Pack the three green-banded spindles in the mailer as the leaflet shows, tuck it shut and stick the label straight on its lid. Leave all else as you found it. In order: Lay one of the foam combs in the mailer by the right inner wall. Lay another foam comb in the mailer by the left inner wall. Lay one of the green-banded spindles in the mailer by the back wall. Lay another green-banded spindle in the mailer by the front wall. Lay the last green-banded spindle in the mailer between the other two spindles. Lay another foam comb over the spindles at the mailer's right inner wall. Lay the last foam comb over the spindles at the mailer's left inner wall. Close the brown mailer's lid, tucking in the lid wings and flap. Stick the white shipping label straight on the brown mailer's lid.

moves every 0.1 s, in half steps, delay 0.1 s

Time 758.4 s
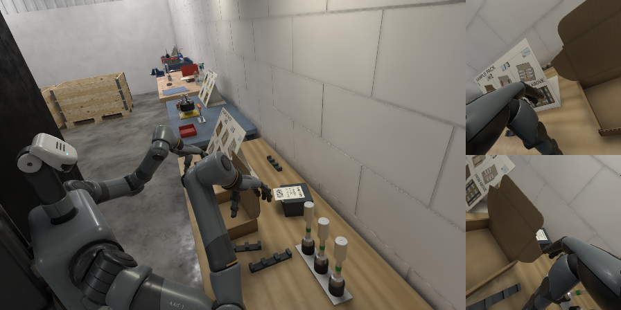C528 R497628406500600501577500564096t517487622i529606624m506607625r482607621e479649330 L444640486500600500423500436096t517513622i529394623m506393625r482393621e363655491

hold
R500498500 L500498500
R500492500e500492500 L500492500e500492500
R500482500e500482500 L500482500e500482500
R500474500e500476500 L500474500e500474500
R499468498e499470498 L500470500e500470500
R500462500e500462500 L500462500e500464500
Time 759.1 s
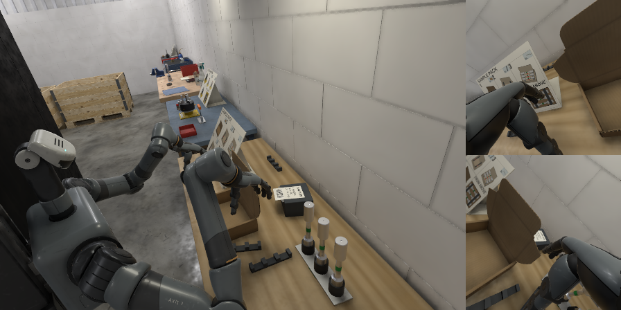C528 R497625406500600501577500564096t517487622i529606624m506607625r482607621e479646330 L444636486500600500423500436096t517513622i529394623m506393625r482393621e363651491

R498456501e501458502 L500454500e503458501
R498450501e503454505 L497448499e506454501
R500454500e501456502 L497454499e503458501
R500458500e500458500 L500458500e500458500
R499460498e499460498 L500460500e498458501
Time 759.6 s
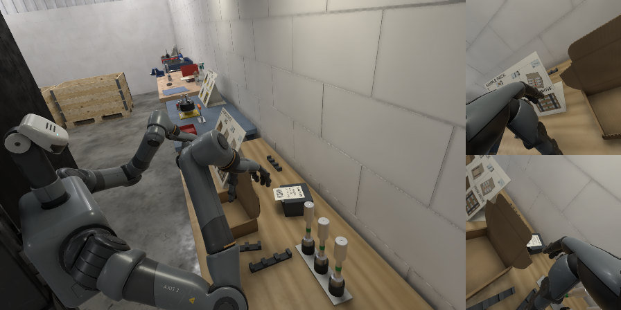C528 R497612406500600501577499564096t517487622i529606624m506607625r482607621e480634331 L444624486500600500423500436096t517513622i529394623m506393625r482393621e364640491

R499460498e500460500 L500460500e498460501
R500460500e500460500 L500460500e500460500
R500458500e501458502 L500458500e502460499
R500460500e500460500 L500460500e500460500
R500462500e499462498 L500462500e497462499
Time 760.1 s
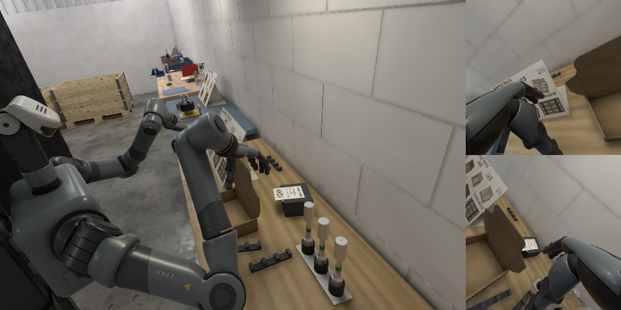C528 R497601406500600501577500564096t517487622i529606624m506607625r482607621e480622331 L444612486500600500423500436096t517513622i529394623m506393625r482393621e364628491

R500460500e499460498 L500460500e497460499
R500456500e500456500 L499458498e500458500
R500458500e500458500 L499458498e500458500
R500458500e500460500 L500458500e500458500
R498456501e500458500 L500456500e500458500
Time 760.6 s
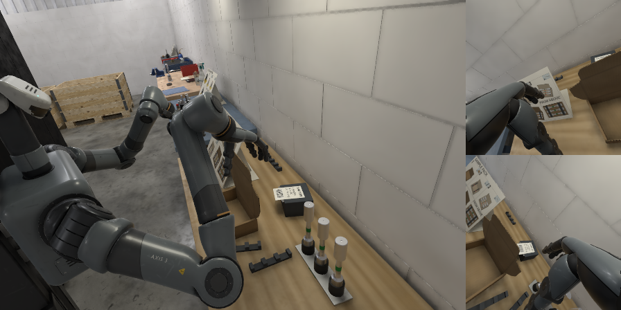C528 R497589406500600501577500564096t517487622i529606624m506607625r482607621e480611331 L444601486500600500423500436096t517513622i529394623m506393625r482393621e364617491

R498458501e499458498 L500458500e498458501
R499460498e499460498 L500458500e498458501
R499458498e500460500 L498458501e500458500
R500458500e501458502 L498458501e500460500
R500462500e500460500 L500462500e500462500
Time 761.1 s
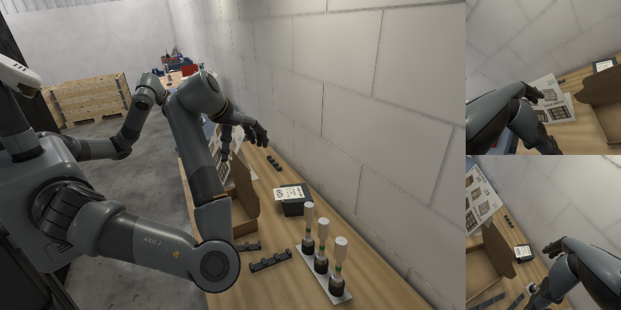C528 R497579406500600501577500564096t517487622i529606624m506607625r482607621e480599331 L444590486500600500423500436096t517513622i529394623m506393625r482393621e364605491

R500462500e500462500 L500462500e500462500
R500460500e500462500 L500462500e500462500
R500462500e500462500 L500462500e500462500
R500464500e499464498 L500464500e500462500
R500460500e500462500 L500460500e500462500
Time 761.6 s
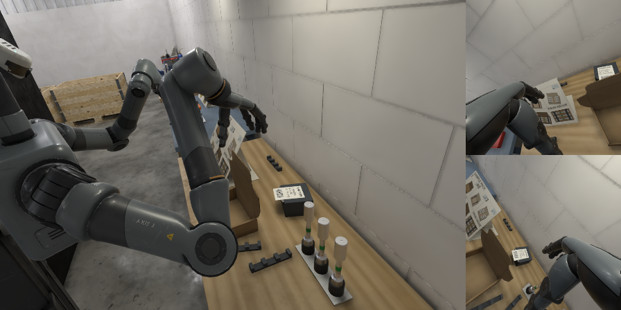C528 R497567406500600501577500564096t517487622i529606624m506607625r482607621e480588331 L444578486500600500423500436096t517513622i529394623m506393625r482393621e364594491

R500458500e500460500 L500458500e500460500
R500460500e499460498 L499460498e500460500
R499462498e499462498 L499462498e497462499
R497466499e498464497 L500466500e497464499
R498472501e496468493 L500472500e494468499
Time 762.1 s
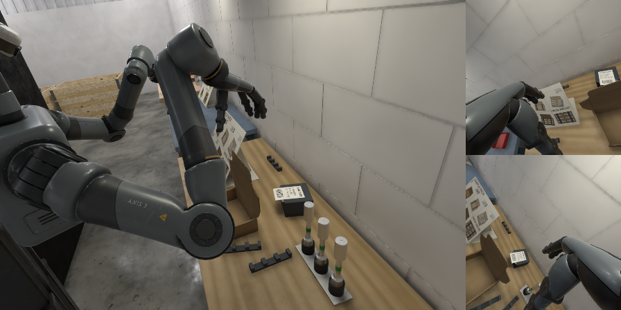C528 R497556406500600501577500564096t517487622i529606624m506607625r482607621e479577331 L444567486500600500423500436096t517513622i529394623m506393625r482393621e364583491

R500482500e498478497 L500480500e494476499
R500490500e499490498 L500488500
hold
hold
hold
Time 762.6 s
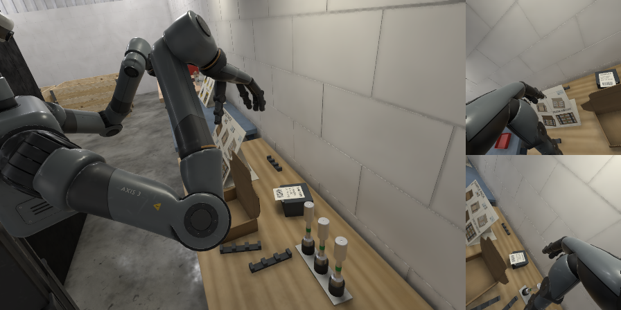C528 R497552406500600501577499564096t517487622i529606623m506607625r482607621e479572330 L444563486500600500423500436096t517513622i529394623m506393625r482393621e363578491

R500490500e501492502 L500492500e500492500
R500476500e501478502 L498478501e500478500
R499462498e501464502 L497462499e502464499
R499450498e502454503 L499450498e504456499
R499446498e503450505 L499446498e506452501
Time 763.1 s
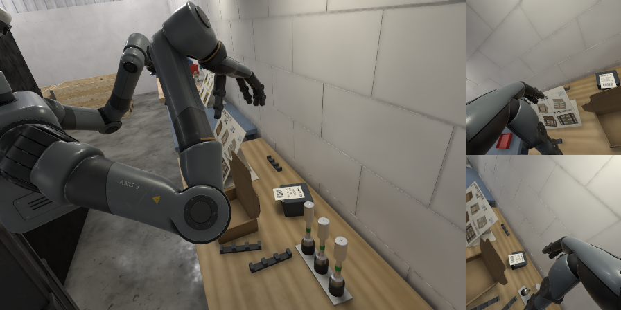C528 R497547406500600500577500564096t517487622i529606623m506607625r482607621e479568330 L444558486500600500423500436096t517513622i529394623m506393625r482393621e363574491

R500454500e501456502 L500454500e503456501
R500460500e500460500 L500460500e500460500
R498462501e500460500 L500462500e500460500
R498468501e498464497 L500468500e496464501
R500482500e496478493 L500482500e492476498
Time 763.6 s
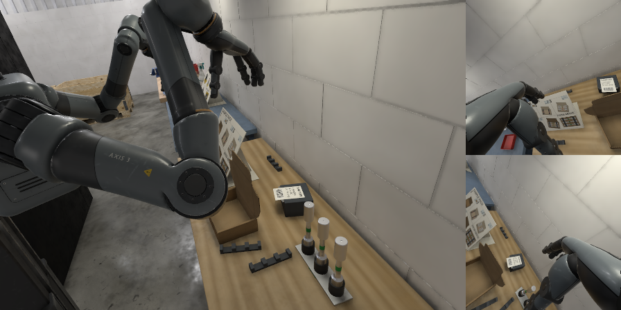C528 R497534406500600501577500564096t517487622i529606623m506607625r482607621e480556331 L444545486500600500423500436096t517513622i529394623m506393625r482393621e364561491

hold
hold
hold
hold
hold
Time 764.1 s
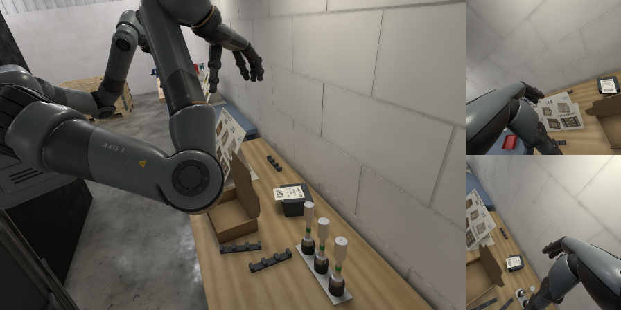C528 R497532406500600501577500564096t517487622i529606623m506607625r482607621e479553330 L444543486500600500423500436096t517513622i529394623m506393625r482393621e363558491

B501500497
B504500489
B508500479
B511500469
R506502498 B514499460
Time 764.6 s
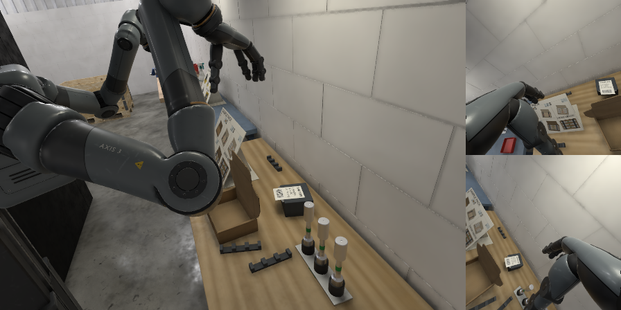C528 R498532403500600501578499562096t517487622i529606623m506607625r482607621e479553328 L448543484501600500421501438096t517513622i529394623m506393625r482393621e368558492

R505502497 L506500498 B517499451
B520499445
L502500496 B523499440
B525498433
R502500499 B526498428
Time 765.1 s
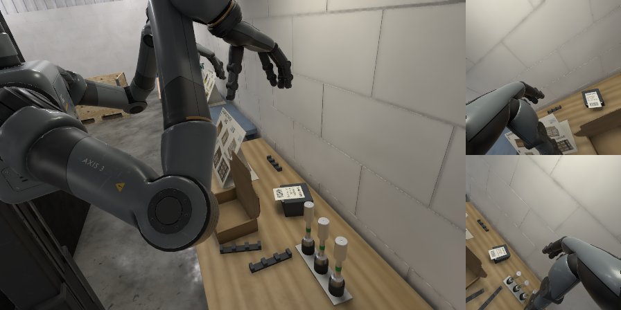C528 R510532382500600500589499546096t517487622i529606623m506607625r482607621e476553312 L476543471500600500411500454096t517513622i529394623m506393625r482393621e399558494

B527498425
B529498424
L499498496 B529498421
B529498421
B529498422
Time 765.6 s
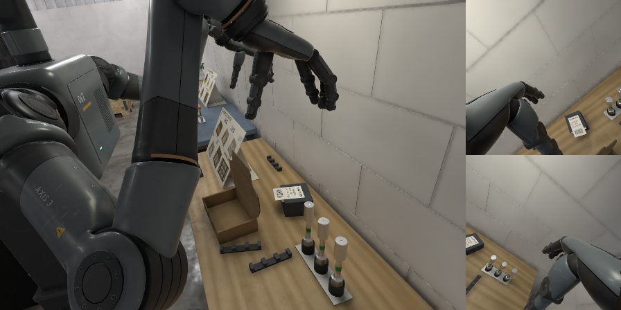C528 R519532346500600500598500518096t517487622i529606623m506607625r482607621e466553289 L513543442500600500402500482096t517513622i529394623m506393625r482393621e445558486

B528498425
B526498428
B525498433
B523498439
L497498502 B521499446
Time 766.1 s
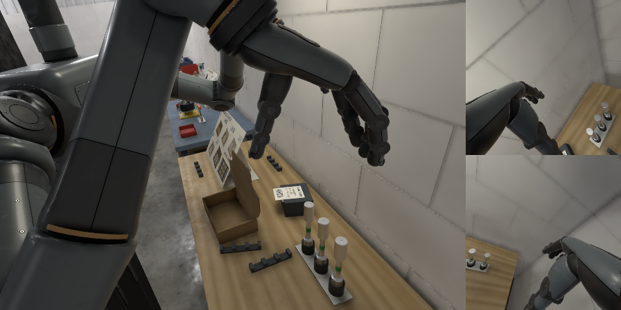C528 R518532310500600500599500489096t517487622i529606623m506607625r482607621e450553271 L539543404500600500401500511096t517513622i529394623m506393625r482393621e487558466

B518499453
B514499460
R498498504 B511499468
R498498504 B508499478
L498498504 B505499488
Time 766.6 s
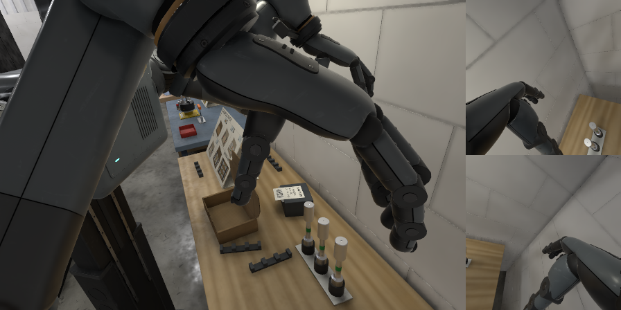C528 R512532290500600500596500472096t517487622i529606623m506607625r482607621e439553263 L549543378500600500404500528096t517513622i529394623m506393625r482393621e508558448

R501498504 L499500506
hold
hold
hold
hold
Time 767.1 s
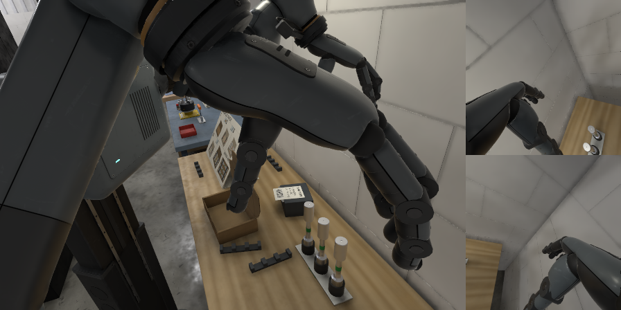C528 R512532288501600500596500470096t517487622i529606623m506607625r482607621e438553262 L550543375500600500405500530096t517513622i529394623m506393625r482393621e511558446

hold
hold
hold
hold
B500500500
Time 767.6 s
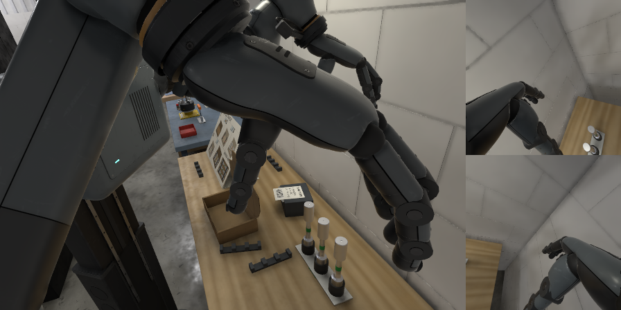C528 R511532288501600500596500470096t517487622i529606623m506607625r482607621e438553262 L550543375500600500405500530096t517513622i529394623m506393625r482393621e511558446

Lm500513500r500505501
Lm500539491r502527499
Li500501500m500556469r505559478
Lm500547455r504559453
Lm500524461r502536449
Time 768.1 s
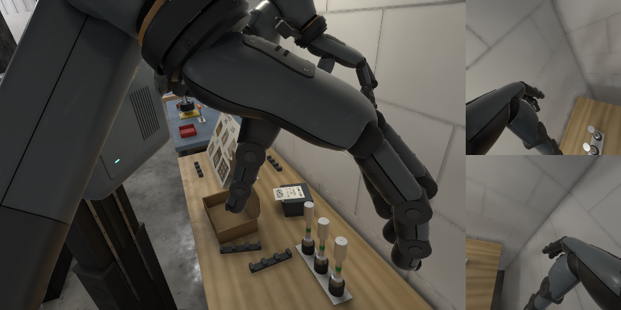C528 R511532288501600500595500470096t517487622i529606623m506607625r482607621e438553262 L550543375500600500405500530089t517513622i529394623m506420621r484411622e511558446

hold
Lm500501493
Lr500500496
Lm500500499
Rm500487500r500495501
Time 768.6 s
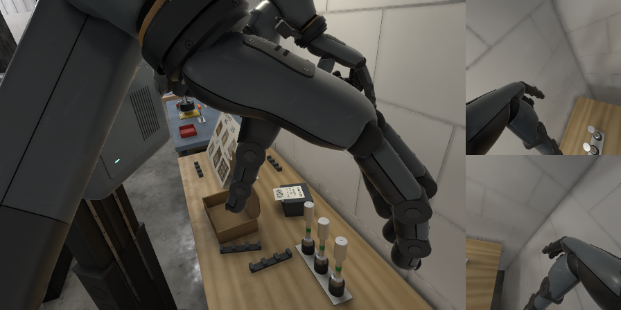C528 R511532288501600500595500470096t517487622i529606623m506607625r482607621e438553262 L550543375500600500405500530071t517513622i529395624m506456575r487460567e511558446

Rm500461491r502473499
Ri500499500m500444469r505441478
Rm500453455r504441453
Rm500476461r502465448
Rr500491467
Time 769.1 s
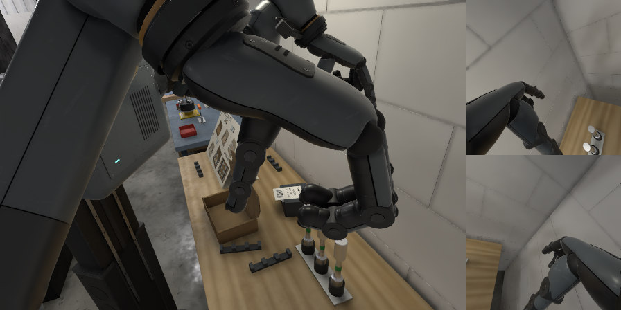C528 R511532288501600500595500470072t517487622i529605624m506547588r487543589e438553262 L550543375500600500405500530071t517513622i529395624m506456575r487460567e511558446

Rm500499493r500499491
Rm500500498r500500497
R503508508500496500500t500504501i499491501e491500497 L499506510500498500500t500496501i499509501e496500515
R508532526497484499500t500510502i499485502e472496490 L500524536503494501500t500490502i499515502e487496552
R513558544494472499500t500511501i499485501e454492482 L500542565504492502500t500489501i499516501e475484592
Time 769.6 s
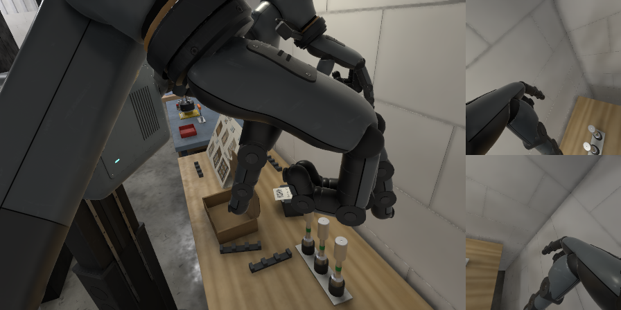C528 R512534289501600500596499473066t517489623i528599624m506544575r487540567e437552262 L550545377500600500404500529066t517511623i528400624m506456575r487460567e510558447

R516576564494464499500t500512500i499487500e460506491 L500556587505490504500t500488500i499513500e460470623
R517588575494458499500t500512500i499489500 L499564599505486504500t500488500i499511500e443466627
R516592578494456499500t500513500i499488500 L499568602506486506500t500487500i499512500e432486603
R514592575494456499500t500514500i499489500e491550523 L499568599506486506500t500486500i499511500e426504581
R510592573495454496500t500512500i500495500e492550524 L501568595508486504500t500488500i500505500
